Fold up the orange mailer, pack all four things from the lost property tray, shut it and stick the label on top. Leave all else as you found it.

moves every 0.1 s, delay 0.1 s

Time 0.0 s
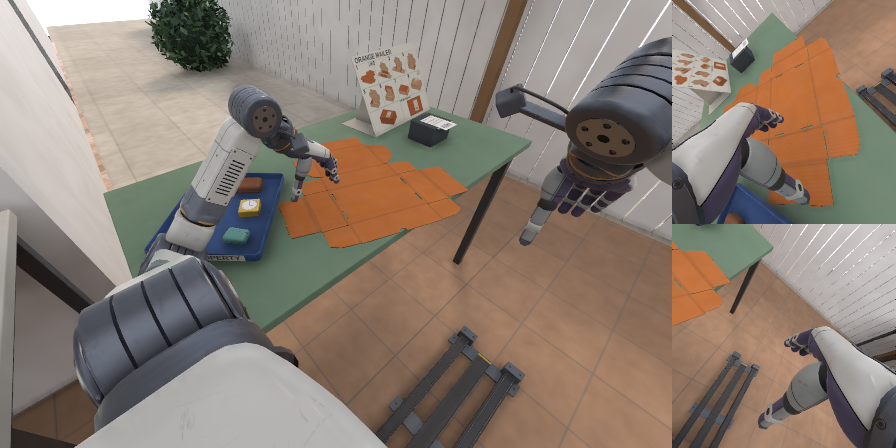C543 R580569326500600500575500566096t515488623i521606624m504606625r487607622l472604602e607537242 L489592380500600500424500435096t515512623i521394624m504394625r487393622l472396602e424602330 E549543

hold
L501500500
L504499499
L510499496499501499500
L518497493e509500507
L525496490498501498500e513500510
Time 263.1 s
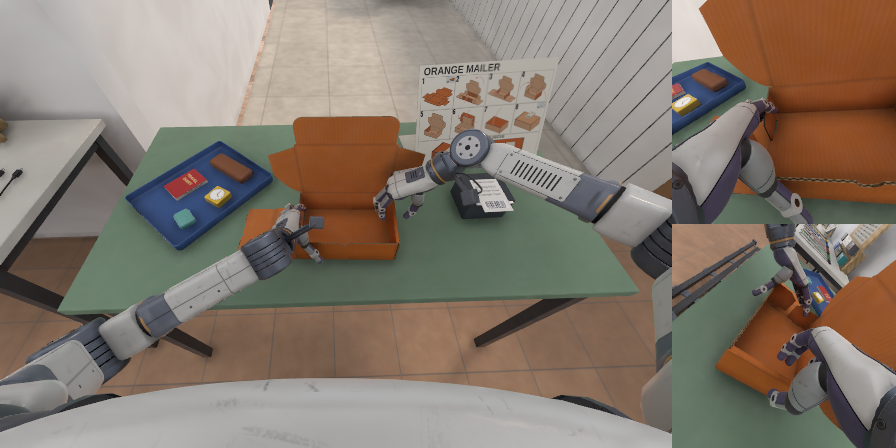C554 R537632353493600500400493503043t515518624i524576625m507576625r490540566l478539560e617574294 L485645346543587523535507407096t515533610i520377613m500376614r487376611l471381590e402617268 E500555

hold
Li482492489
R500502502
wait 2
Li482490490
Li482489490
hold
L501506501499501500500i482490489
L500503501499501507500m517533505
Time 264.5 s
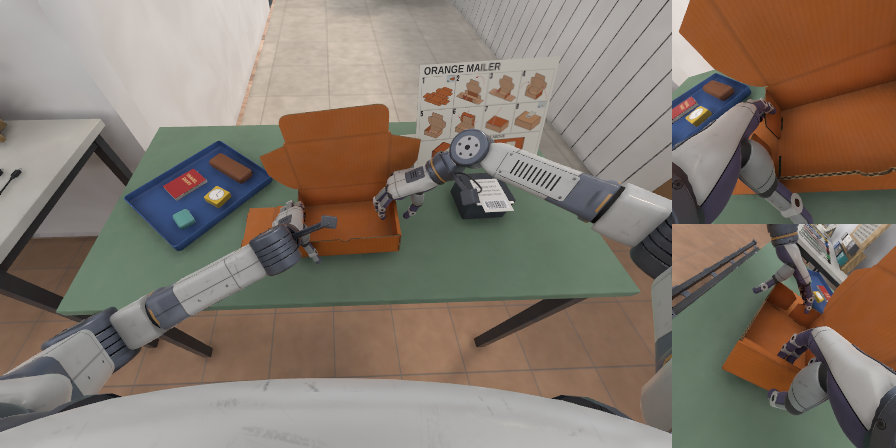C554 R537633352493600500400493503043t515518624i524576625m507577625r490540566l478539560e616574294 L484642345526594521532512406096t515533610i518377612m504379615r488376610l471381590e406616274 E500555

L497471498501504506500t499499500i486490490m514528503
L494474500500508503500i487490490
R499498501500500499500t500497500i500502500m500502500r500500501 L490481502500514501500m515527503
R495490501e499491505 L487487503500518500500i487490491m515526503
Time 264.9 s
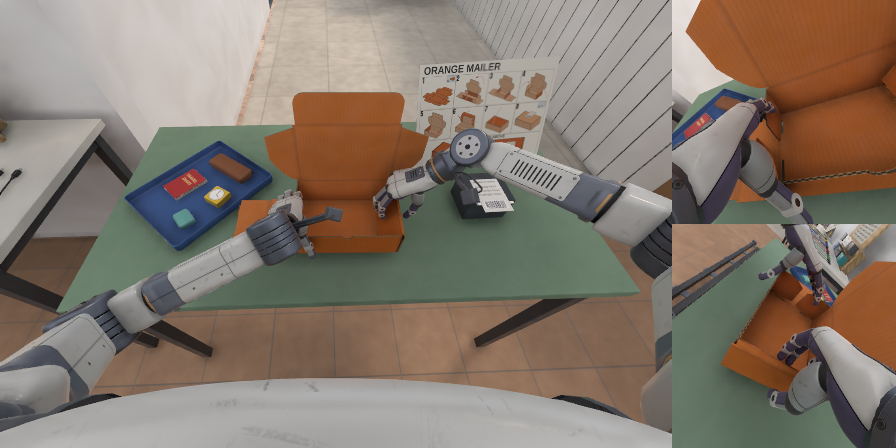C554 R537632353493600500400493503045t515517624i524577625m507577625r490540565l478539560e616574294 L481633344520596518522514403096t515534609i520377612m503381616r488376610l471381590e403611278 E500555

R490483500500500498500t500495500i500505500m499505500e497490507 L486491504500520500500m515524503
R485483499500500498500m499505500e495489509 L486492504499521500500t498498501m515523503
R480488498499500497500t500495500i500505500m499506500e491493511 L486492504499521500500i488491491m515521502
R474494497499500497500m500503500 L485493504499520500500m514520502
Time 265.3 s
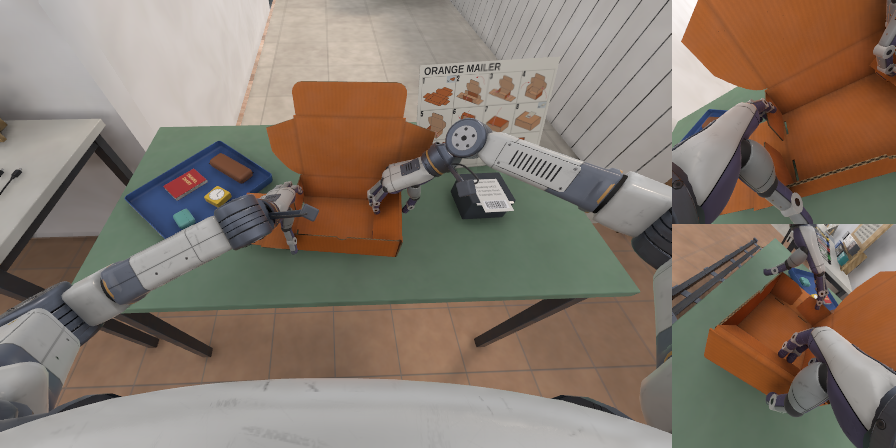C554 R532626353496600500400496503056t515512624i524582625m506584625r490540566l478539560e615570297 L477630346522597511495512401096t514534609i520376613m506383616r488376610l471381590e392602278 E500555

R469498495500500497500t500495500i500504500m501503500 L485493504500520500500m513518502
R466499494500500497500i500503500 L486492504500521500500i488493492m513515502
R471499494t500498500 L486492504499521500500i488498496m511505501
R484499496t500499500 L486494504499520501500t501498502i490502499m503490499
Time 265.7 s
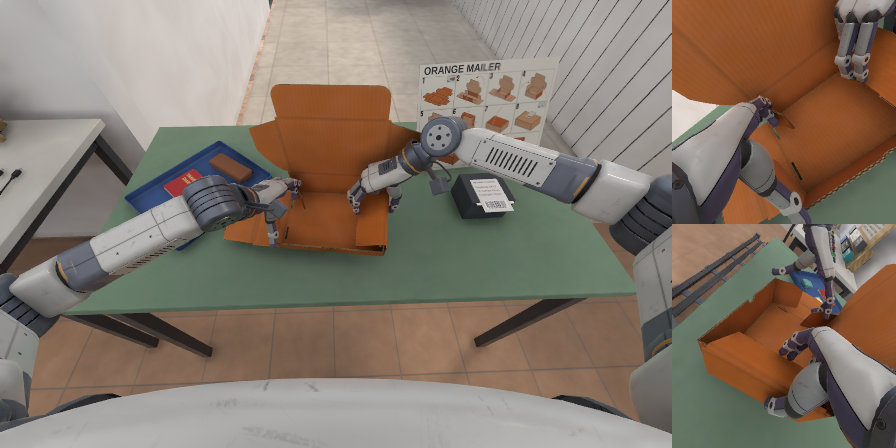C554 R521626350500600499400500503065t515507624i524586625m507586625r490540566l478539560e609570303 L471627347522597504468511406096t513532610i519368606m512397619r488376610l471381590e383592277 E500555

L486495504499520502500t502493506i499514511m495492503r500511508l501511509
R500500500500500500500t500501500 L487494504499520502500t502489508i501516512m493493502r500512508
L487493505499520502500t501490506i503518512m495497502r500513508
L486493505499520502500t500492505i502510506m498502503r500506503l499502502
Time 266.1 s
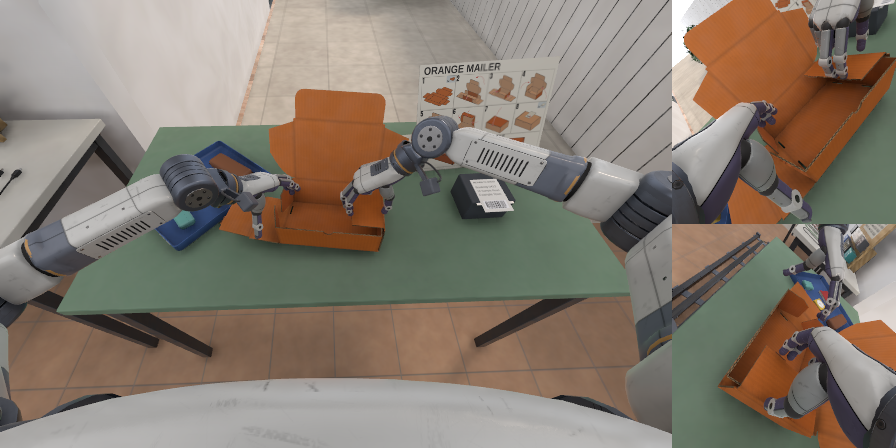C554 R519625350500600499400500503064t515507624i524586625m507586625r490540566l478539560e608570303 L466625348520598497444509418096t515522617i520383618m505388621r488388619l473394601e379585277 E500555

L486495504499520502500t500494504i501506504r500505503l499501501
L485498504500520502500t500494504i500505503m500505503
L484502504502520502500t500493503i500507503m500504501r500503501l500502501
L483505505503520501500t500494502i500504501m500502500
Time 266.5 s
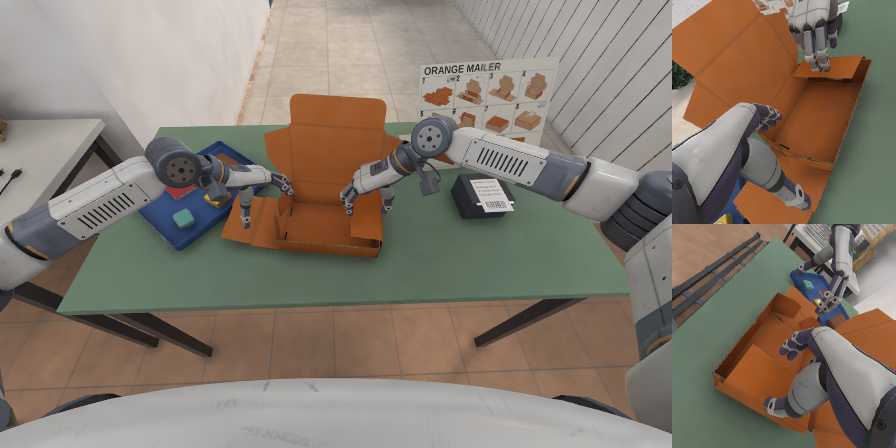C554 R519625350500600499400500503064t515507624i524586625m507586625r490540566l478539560e608570303 L460624350516598493424507435096t515515622i521392623m504393625r488393621l472395602e378581279 E500555

L482508505504520501500t500488503i500506502m500503500r500502500l500502501
L482509505504520502500t500498501i500502502
L481510505505520502500i500501501m500503501r500502500
L482510505505520502500t500501500i500502501r500502500l500501501
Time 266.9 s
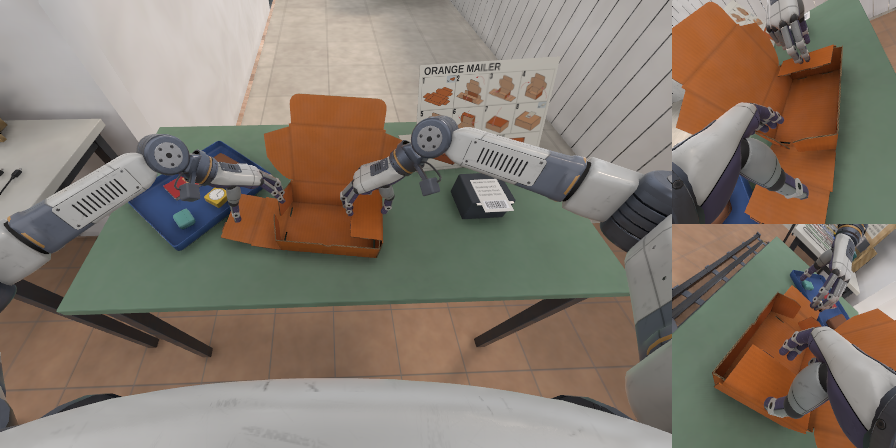C554 R519625350500600499400500503064t515507624i524586625m507586625r490540566l478539560e608570303 L453627351512599494410508457096t515509624i521396624m504396625r488395621l472397603e379582279 E500555

L482510504505520502500t500498500i500503501l500502501
L482509504504520502500t500498501m500501500r500501500l500501501e505500508
L482509505504519502500t500498501i500503501r500503500l500502501e505499508
L482510505504520502500t500493502i500505501m500502500
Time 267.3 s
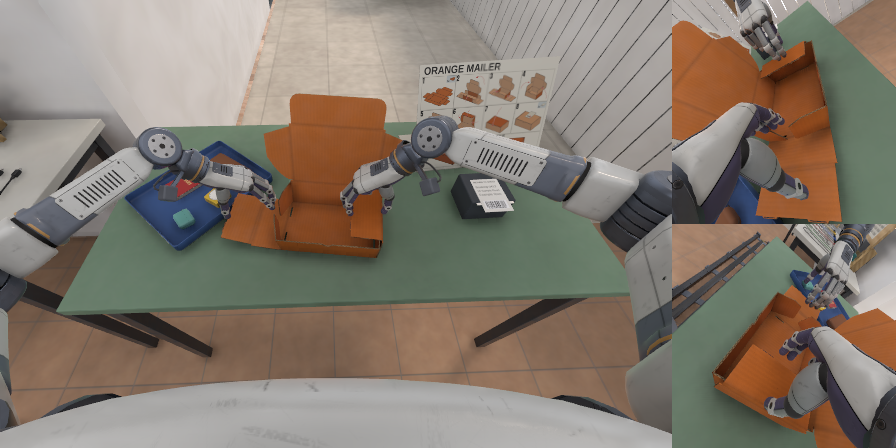C554 R519625350500600499400500503064t515507624i524586625m507586625r490540566l478539560e608570303 L446630353509600498402508483094t515507624i521399626m504398625r488398621l472399604e380582282 E500555

L485508504504517502500t500498500i500501500m499500500
L491504502502510501500t500493501i500503500m500502500
Lt500488501i500505501m500503500
L500500500t500504499i500498500m500502500l500497498
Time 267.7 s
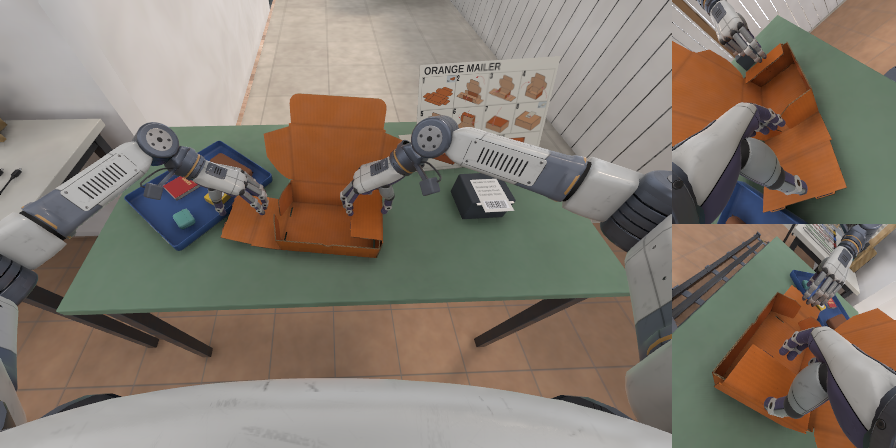C554 R519625350500600499400500503064t515507624i524586625m507586625r490540566l478539560e608570303 L442632354507600500400507498081t515498626i521404626m504400625r488399621l472400605e382583284 E500555

Li500496499l501500500
Ll501501501
Ll500501501
R500499500
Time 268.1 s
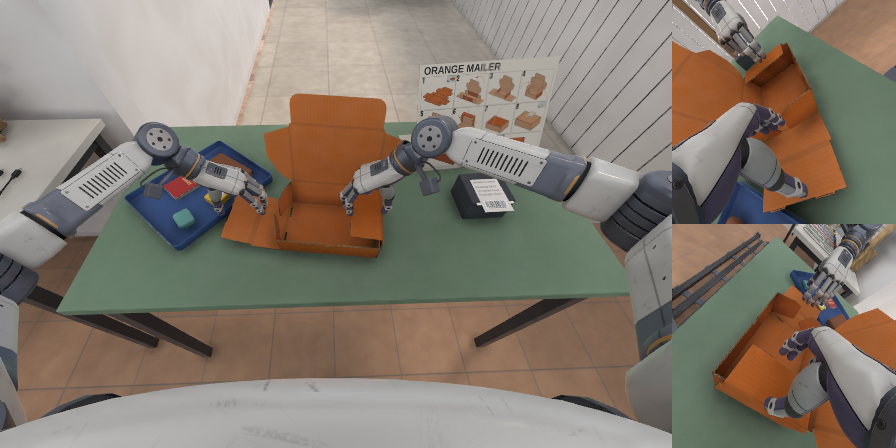C554 R519625350500600499400500503064t515507624i524586625m507586625r490540566l478539560e608570303 L442632354507600499400507498090t515506625i521400625m504401625r488399621l472400605e382583284 E500555

R500499499
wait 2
R500500500
hold
Rt500497500i500503500m500503500 L500498500
R508502506500502506500 L504485500500499500500
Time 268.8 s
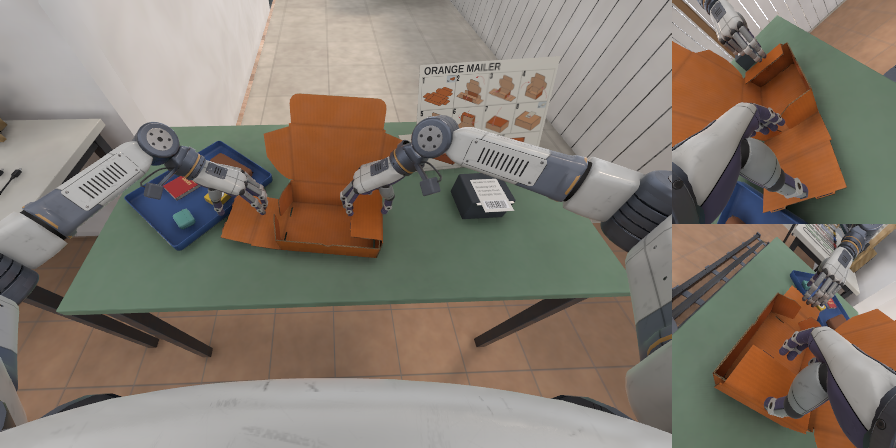C554 R519625350500600499400500503064t515507624i524586625m507587625r490540566l478539560e608570303 L442632354507600499400507498091t515506625i521400625m504401625r488399621l472400605e382583284 E500555

R517506511501505512500t500498500i500502500m500502500 L508471500500498500500t500502500i500499500m500498500r500498500l500499499
R520510512501506516500 L511470500498493499500
R516513509502504518500t500502500i500497500m500497500 L511479500495488499500t500503500i500497500m500497500r500497500l500498499
R509514505502502519500t501506500i500498500r500500499 L509491501493484498500
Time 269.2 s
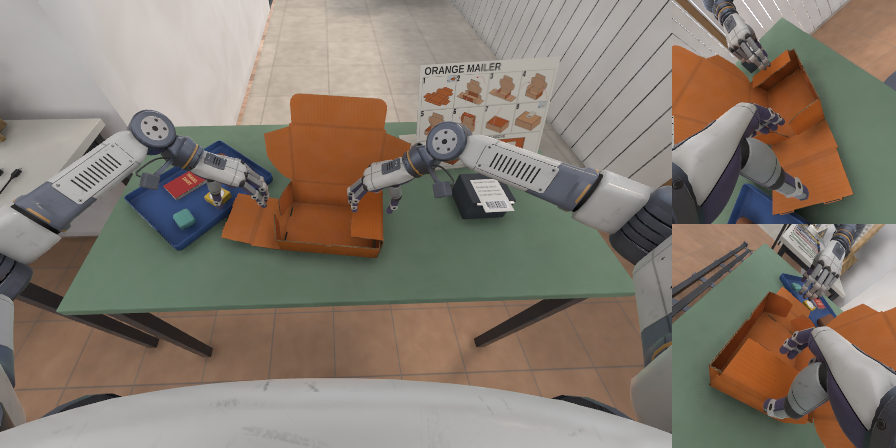C554 R524627353485599501402485508069t515505624i524589626m507589625r490540566l478539560e613577296 L445623354508600499401507492094t515508624i521399625m504399625r488398621l473401605e381580284 E500555

R505516502502501520500t500504500i500497500m500497500e506527480 L507495502493482498500t500503499i500497499m500496500r500497500l499495497
R503516500502501520500t500506500i500497500m500497500 L507497502493481498500m500497500
R502517500502500520500t500513499i500493500m500493499r500501498l501501498 L508497501492480498500t500503500m500497500r500498500
R501517499502500514500t500502500i500499500m500499500r500500501l501500500 L509498501492480497500t500502499i500498499r500498500l500496498e496496496
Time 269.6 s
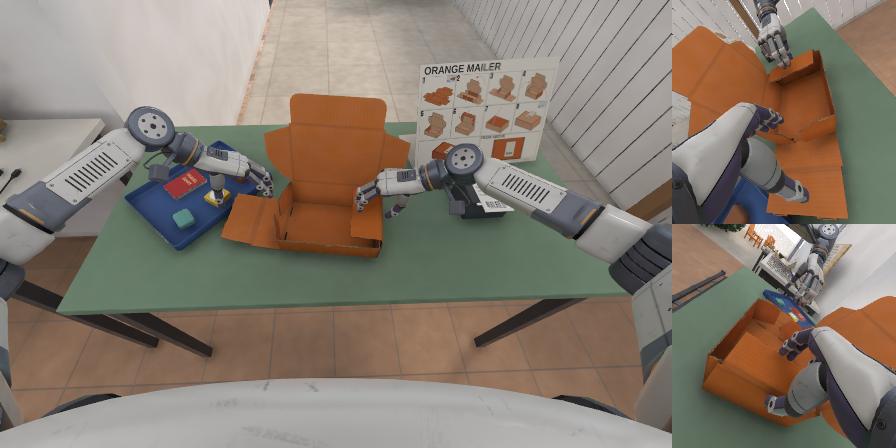C554 R525633354460591503409459509058t515511624i524585626m507585625r490540565l478539560e615587289 L448621355511599491405508468096t515511623i521395624m504395626r488394621l472399604e380580283 E500555

R499516500501500507500t501510499i500495499m500494499r500500499l500500499 L508498502493480497500t500502499i500497499m500497498r500497499l500494497
R499511500t500496501i500499500m500499501r500500501l500500501 L507498502493481498500t500502499i500497499l499494496
L507498501493481498500i500498499m500497499r500497499l500497498
Rt500494500m499499500 L508498501493481498500t500503499i500498499m500497499r500498499l500498498
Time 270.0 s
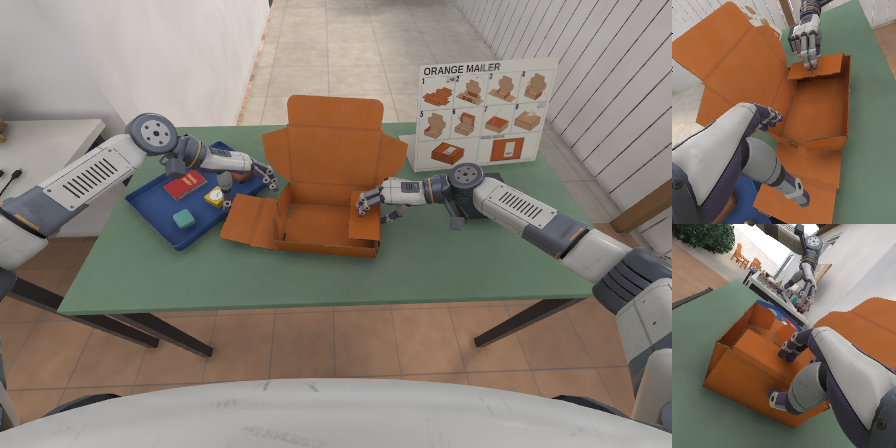C554 R525638354451587505414450508051t515516624i524581625m507582625r490540565l479539559e613592287 L451621355517597485417506444096t515514622i521392623m504392624r488391621l472393601e379579282 E500555

R500502500t500498500m499498500 L508498501493480498500r500498499
L508498502493480498500t501503498i500497498m500497498r500497498l500497498
L507497502492481498500i500498499m500499499r500498499l500498499
Rm500497500 L508497502492481498500t500504497i500496497m500497498r500497498l500497498
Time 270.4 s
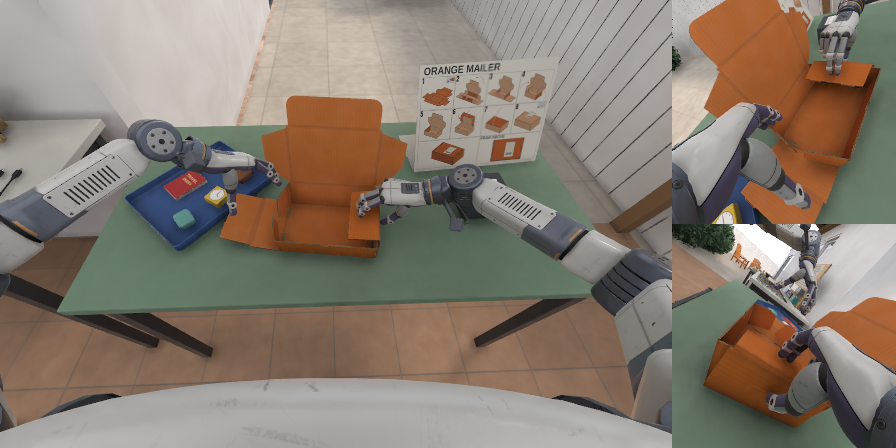C554 R525638354451587505414450508054t515512625i524581626m506582626r490540566l479539560e613592287 L455620355525595481435502424096t515517621i521390622m504388622r488388619l472390598e378578281 E500555

L508498501493481498500t500505497i500496497m500496497r500496497l500497497
L508498501493480498500m500496498
L507498501493480498500t500503499i500496498m500496498r500496498l500497497
Rm500497499 L507497501493480497500t500502499
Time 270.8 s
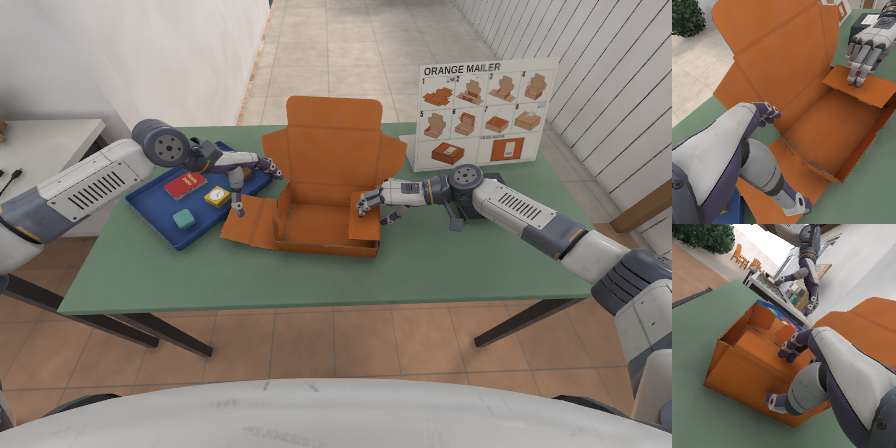C554 R525638354451587505414450508054t515512625i524581626m506582626r490540566l479539560e613592287 L458619356532592479456495410096t516521618i521385619m504384620r488384616l472388596e378578281 E500555

L508498501493481497500t500503498i500496498m500497498r500497498l500497498
Rm500496499 L508498501492481498500t498503498i500498498e502498505
L508498501492481498500t500504498i500497498m500497498r500497497l500497498
Ri500499500 L508498501492481498500t500503498
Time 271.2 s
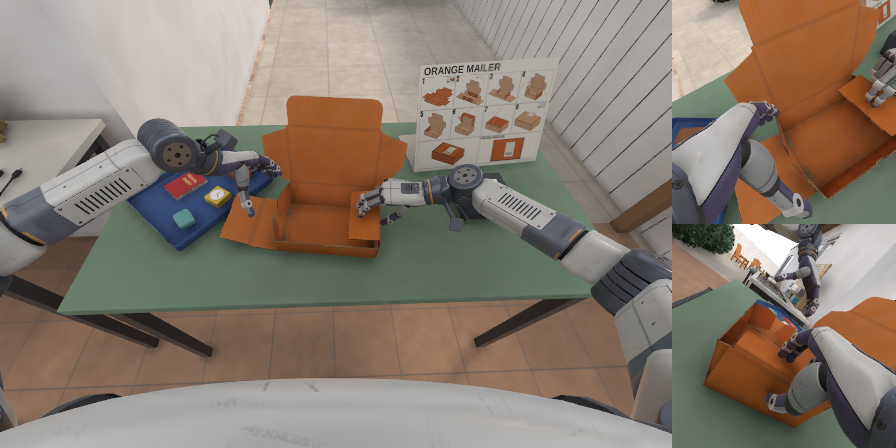C554 R525638354451587505414450508054t515512625i524581626m506582625r490540566l479539560e613592287 L461617356541589480480487403096t514525616i521382616m504381618r487381614l472384593e379577283 E500555

L509501501493482498500
L511511502493487499500
L512521502494492500500
Rm499496500 L509520502496497500500
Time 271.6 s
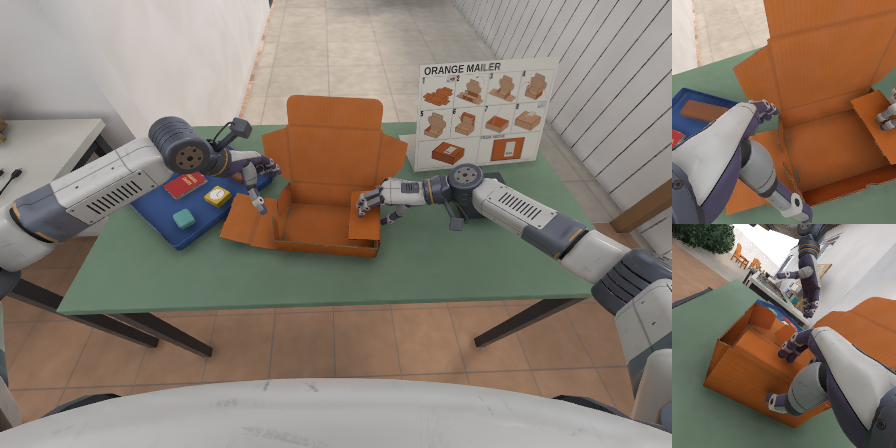C554 R525638355451587505414450508054t515512625i524581626m506582625r490540566l479539560e613592287 L465619357547586481500478402096t515527614i521380615m504379617r487379612l472382592e382580285 E500555

hold
hold
hold
hold
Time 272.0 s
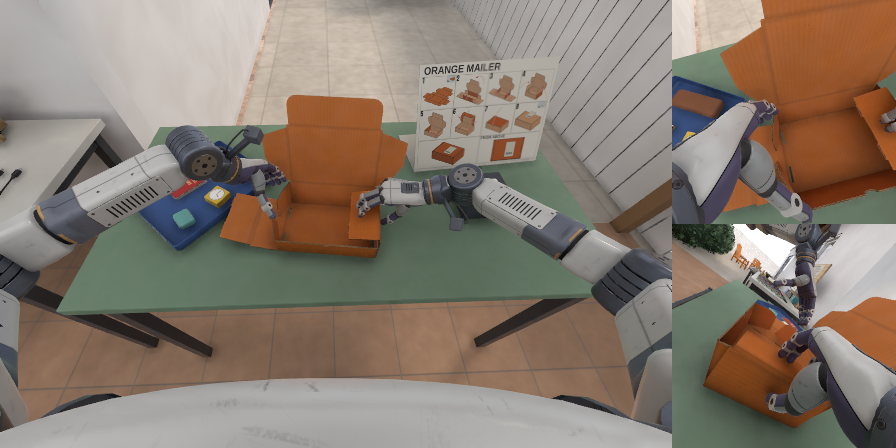C554 R525638354451587505414450508053t515512625i524581626m506581625r490540566l479539560e613592287 L466623357547586479502476403096t515527614i521380615m504379617r487379612l472382592e383581286 E500555

hold
R498502501t500501500m500497500 L498510500
R496502501 L497518500
L499522500
Rm501499500 L504518500
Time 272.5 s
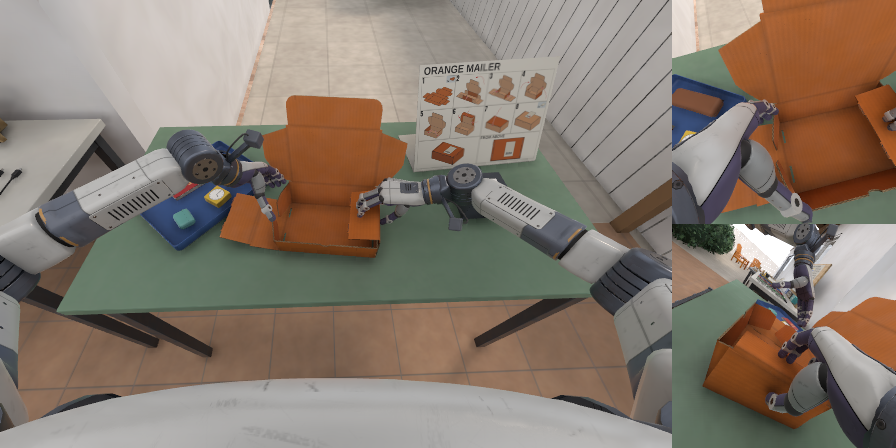C554 R524638355450587505414450508052t515513625i524580626m506580625r490540566l479539560e612592287 L466626357547586479502476403096t515527614i521380615m504379617r487379612l472382592e383582285 E500555

L511512499
L515508498
L516507498
L513508497m501500499
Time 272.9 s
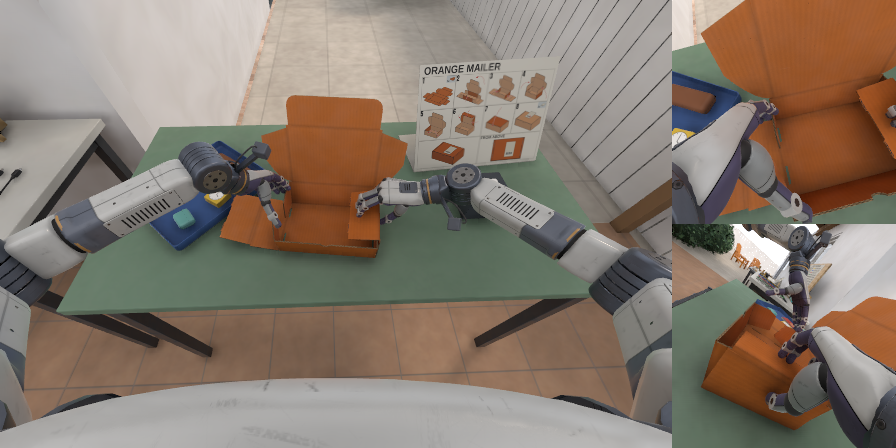C554 R524638355451587505414450508052t515513625i524580626m507580625r490540566l479539560e612592287 L470632356547586480502476403096t515527614i521380615m503379616r487379612l472382592e386586286 E500555

L507509497
Rm499500500 L503510496
R500500500500499501500 L501510494499500500500
R500500500500499502500 L500510492i497502500m502501501
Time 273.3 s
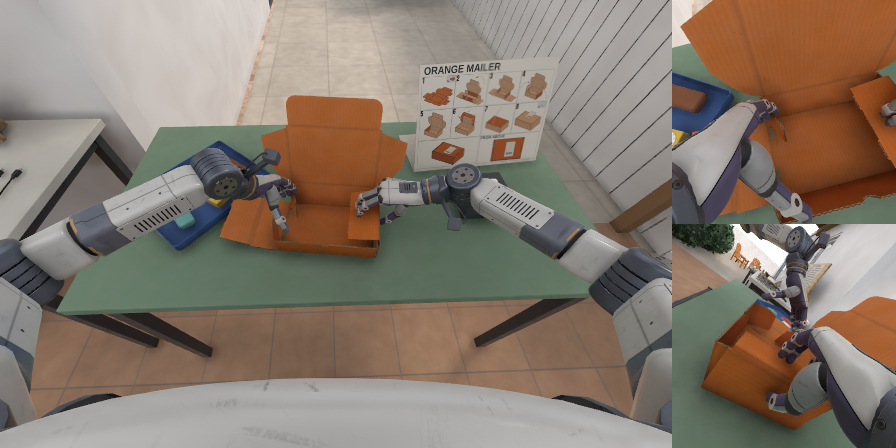C554 R524638355451587505414450508052t515513625i524580626m506580625r490540566l479539560e612593287 L472634355547586480502477403096t515527614i524378614m503379615r487379612l472382592e387588286 E500555

R500499501500500502500 L499510491
L499509491i495503500
Rm501500501 L499507494i495502501m503501501
Li495502501
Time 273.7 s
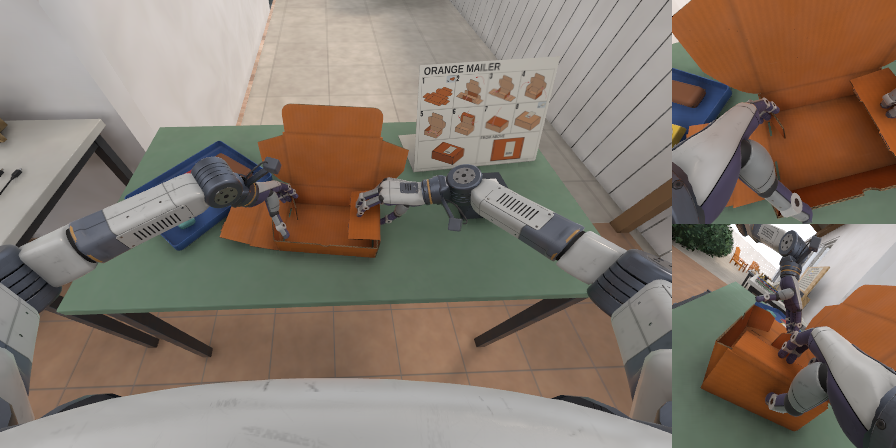C554 R524638355449586505415449508053t515512625i524580626m506580625r490540566l479539560e612593287 L472637352547586481502477403096t515527614i524380614m503379615r487379612l472382592e385589284 E500555

Rm501501500 Li494501501
Lm504501501
Rt500501499 Li494501500
Li493501500
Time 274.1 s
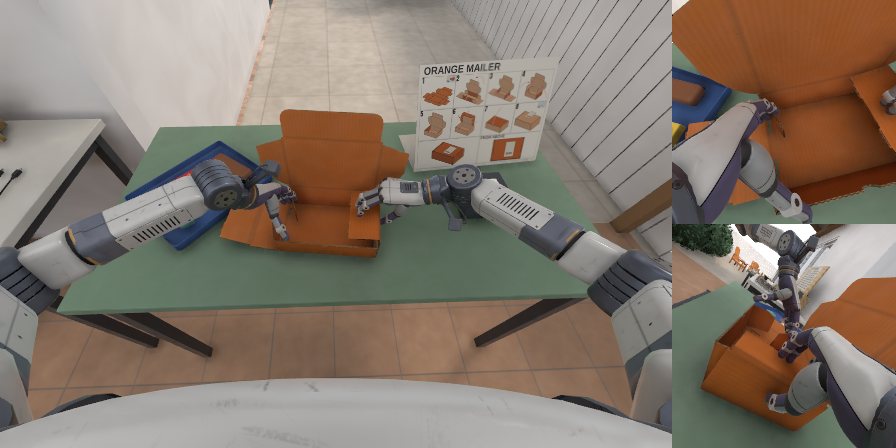C554 R524637355449586505415449508053t515512625i524580626m507581625r490540566l479539560e612593287 L472637352547586481502477403096t515527614i523380615m502379616r487379612l472382592e385589284 E500555

Ri500499500m499498500 Lt500502499i493498498m505498499r500497498l499498498
R499502501499500497500t500505500i500498500 L499505498502501499500t500503498i493497497
R498503501499500493500t500508500i500496500m499496499r500500498l500500498 L499508497506502499500i492497497m506497498e494501492
R498502501499500493500t500508500m500496499r500500497 L499512497510501499500l500499499
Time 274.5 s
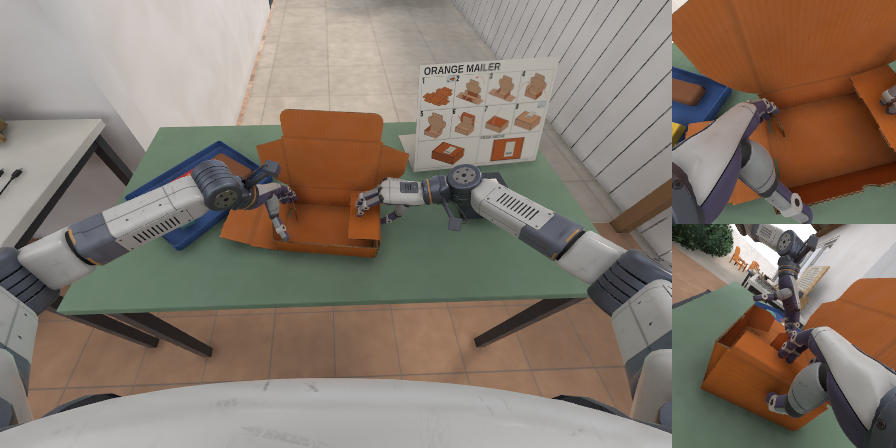C554 R523638355451587504414450508051t515514624i524580626m506581625r490540566l479539559e612592288 L472637352547587483502480402096t515530613i523378613m502378615r487376610l471381590e384589283 E500555

R499502501i500496500m500495500r500500497l500500497 L500514498513499498500
R500502501500500498500t500507500m500496500r500500497 L503515497513495498500i491500499
Rr500500497l501501498 L505514498510491499500m507497500
R499501501t500504499l501501498 L509512500507487499500i495501500m504497499r500505504l501504504
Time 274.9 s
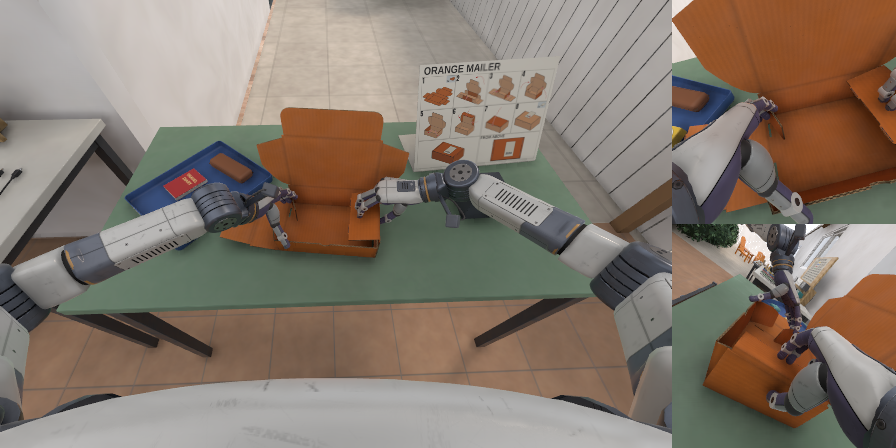C554 R524638355455589504411455508047t515516624i524577626m506579625r490540562l478539556e612591289 L472640352548588497503495400096t516532611i523375612m502378614r487376610l471380590e383592278 E500555

Rt501502500i500499500m500499500r500501498 L511510502504484499500t499494503i498504502m503500500
Rm500501500r500501500 L511510502503486500500t499493504m503501500
Rt501500500i500502500r500500504l500499503
Rt500498500i500503500m500503500r500499503 Li498503502m502502501
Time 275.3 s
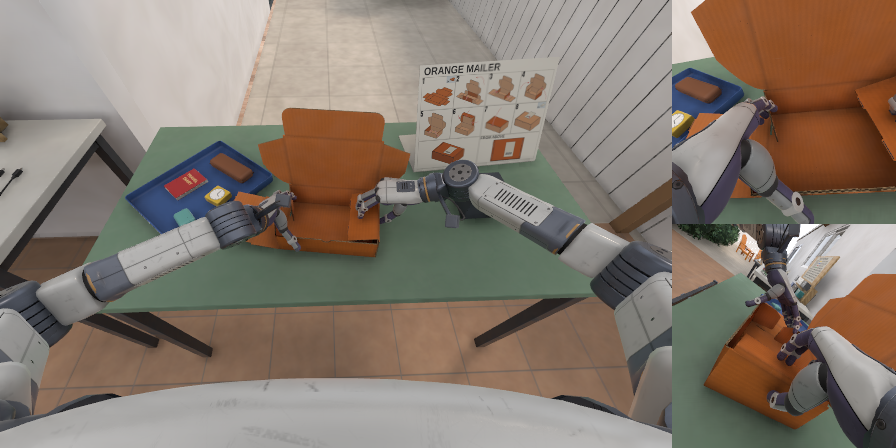C554 R524638355456590504411456508045t515516624i524576626m506577625r490541560l479540555e612590289 L476642352547587512522501402096t515529613i523377612m502376613r487381614l472384593e389601276 E500555

Rt500498500m500502500l500500502
Rr500500502l500500502
Lt500497502i498504502m502503502r500502501l500502501
Rr500500502 Ll500502502
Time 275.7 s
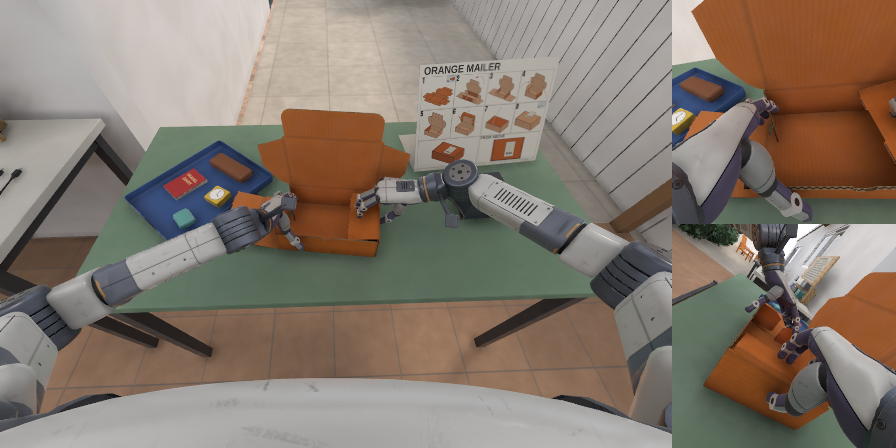C554 R523638355456590504411456508050t515513624i524579626m506579625r490540564l479540558e612590289 L476643352547587513523503403096t516527614i523378613m502376613r487381614l472384594e389601276 E500555

R500501501 Lt500498501i498502501
Rt501501500 Lt500499500
R500502501 Lt500500499i497500501
Rt500502500 Li497500500m502501501
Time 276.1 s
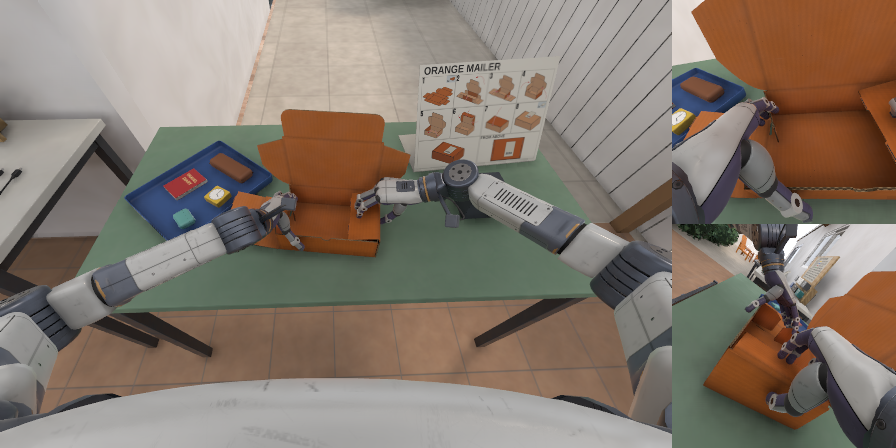C554 R524638355456590504411456508051t515513624i524579626m506579625r490540565l479540559e612591289 L476643352547587514523503403096t515526614i524378614m502377614r488383615l472386595e389601275 E500555

Rt500502500 Lt500502499
hold
Rt500502500 L500504501
L500503501501500499500
L501502501502499499500
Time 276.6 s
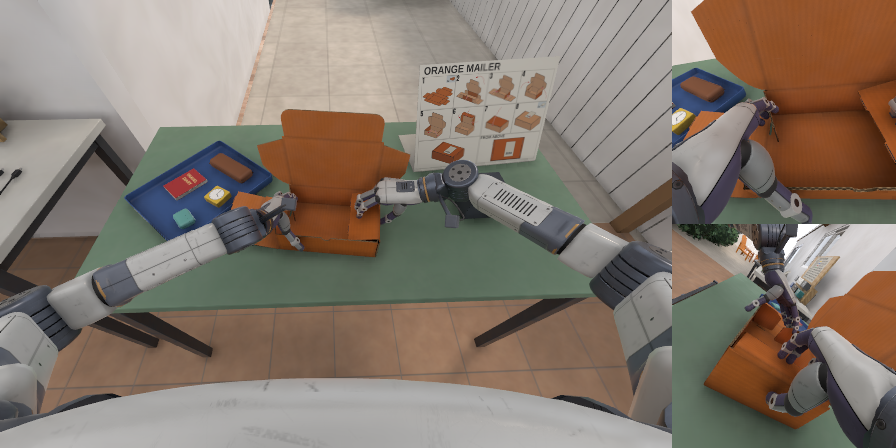C554 R524638355456590504411456508050t515514624i524579626m506579625r490540565l479540559e612591289 L476643352547587514523503403096t515528614i524378613m502376614r488383615l472386595e389602275 E500555

hold
Rt500502500 L501502501501500500500
hold
hold
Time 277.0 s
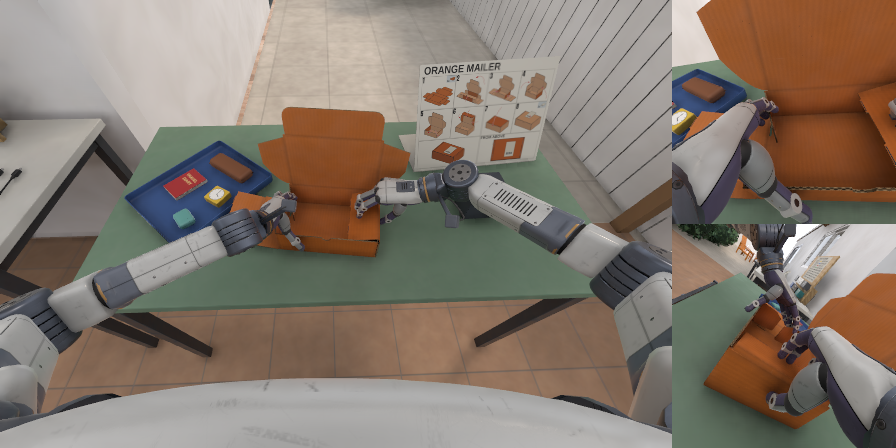C554 R524638355456590504411456508050t515514624i524579626m506579625r490540565l479540559e612591289 L476642352547587516523505403096t515528614i523378613m501376614r488383615l472386595e389602275 E500555

Rt500503500
R499501501499500497500t500504500i500498500m500499500
R499501501498500490500t500511499i499494499m500495499r500500499l500500499
R498502502498500484500t500508499i500496499m500496499r500500497l500500497e499477516
R498502502499501482500t500507499i500496500m500496500
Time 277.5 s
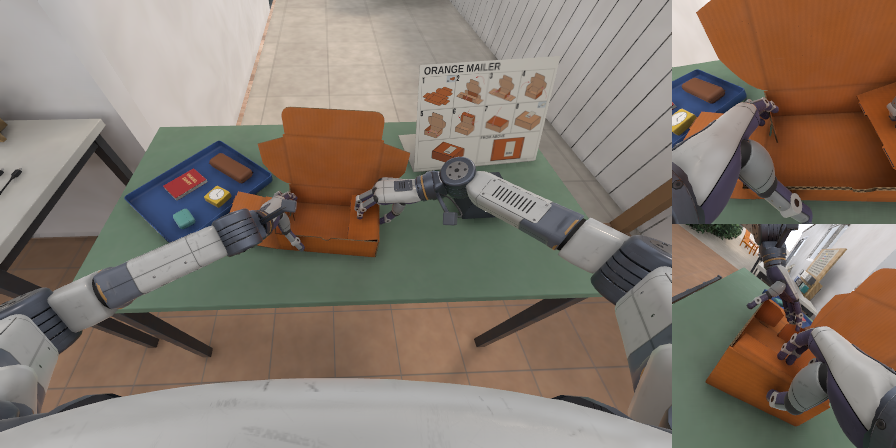C554 R524639355466594502406466509042t515518624i523575625m506576624r491540564l478540558e612587292 L476643352547587516523505403096t515528614i523378613m501376614r488383615l472386595e389602275 E500555

R499503502499501483500t500507499i500497500r500500498
R500504501498501484500i500497500m500498500r499501498
R501505500498500486500t500507499i500496499m500497499
R501505500499500488500t500507499i500496499m500496499l501501499
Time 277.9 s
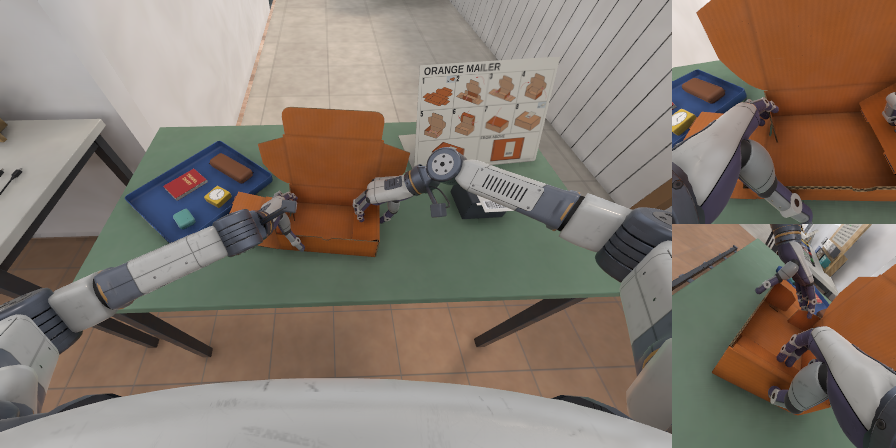C554 R524641355487599501401487510034t515523624i524572625m506573624r490541561l478540556e610580298 L476643352547587516523505403096t515528614i523378613m501376614r488383615l472386595e389602275 E500555

R501505500499500491500t500507499i499495499r500501499
R502504500499500493500t501507499i499495500m500496500r500501498l500501498
R503504500t501508499i499495500m500496500
R503503500t501508498i500494499m500495499r500500498
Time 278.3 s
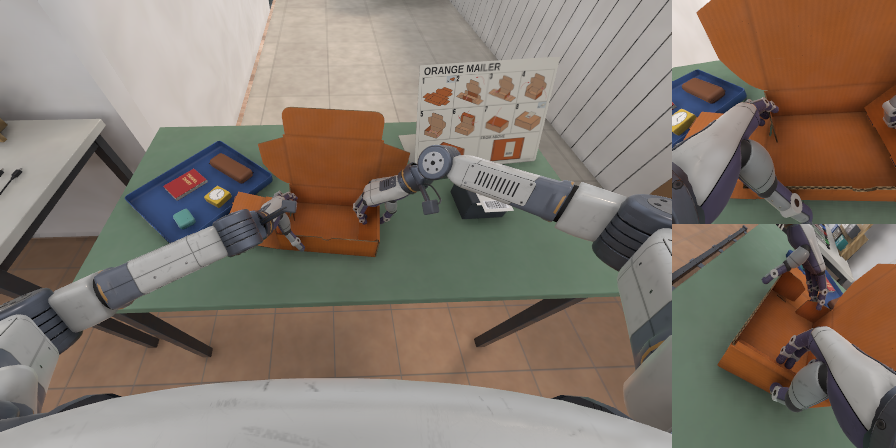C554 R525642355497600500401497511025t515528623i523568625m506569624r490542560l478541554e608577300 L476643352547587516524505403096t515528614i523378613m501376614r488383615l472386595e389602275 E500555

R503502500t501510498i500493499m500495499l501500499
R504501500500500501500t501510498i500493499m500495499r500501498l501500499
R504501500500500502500t501510498i499494499m500495499l500500498
R504501500501500503500t500510497i499493498m500494498
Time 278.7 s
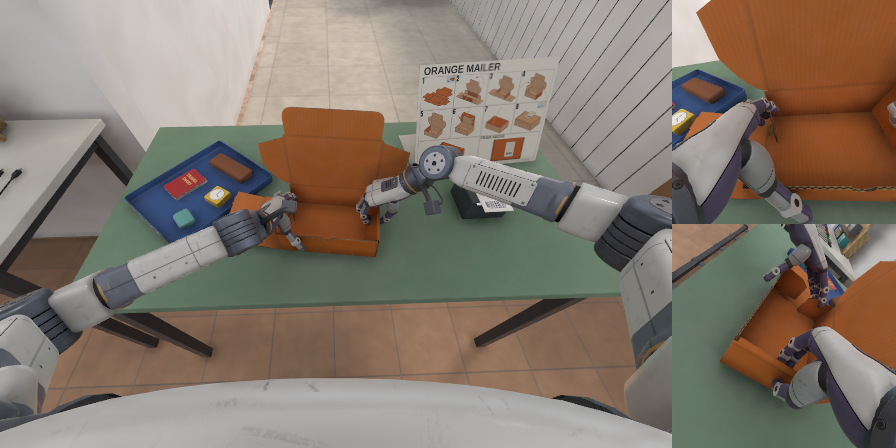C554 R527643355496600500401496510014t516534622i523563624m506563623r490542558l478541553e609578299 L476643352547587516524505403096t515528614i523378613m501376614r488383615l472386595e389602275 E500555

R503500500501500505500t501510497i499493498m500494498r500501499l500501499
R502500500501500506500m500495499l500501499
R501500501500500506500i500495499r500500499
Rt500508498i500495499m500496499
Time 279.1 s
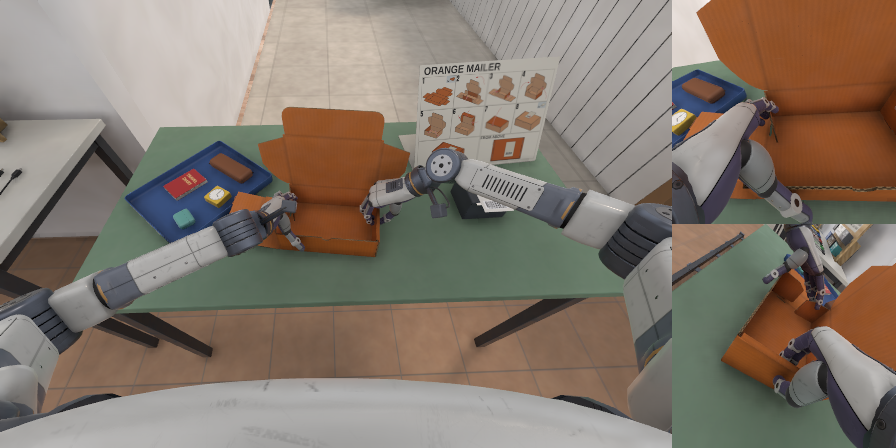C554 R528643355489599501401489510007t516537621i523559623m506559623r490543557l478542551e611580297 L476643352547587516524505403096t515528614i523378613m501376614r488383615l472386595e389602275 E500555

hold
Rt500509498i499495499m499496499
Rm499496499
Rt501510497i499494498
Rt501511497m500495498
hold
R500503501
R500506502t500511496i499493498m500494498e498500502
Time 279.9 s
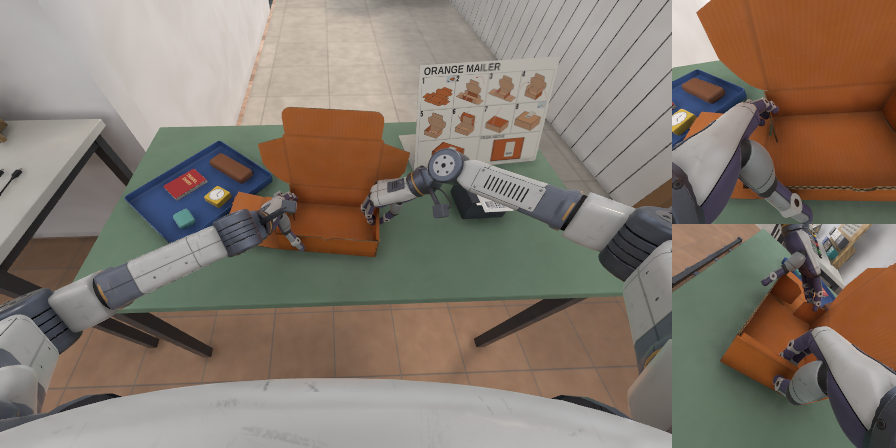C554 R528643355488599501401488510005t515538623i523557624m506558623r490543556l478542551e611580297 L476643352547587516524505403096t515528614i523378613m501376614r488383615l472386595e389602275 E500555

R500509502500499500500e497501502
R500511502
R501513502
R501515501
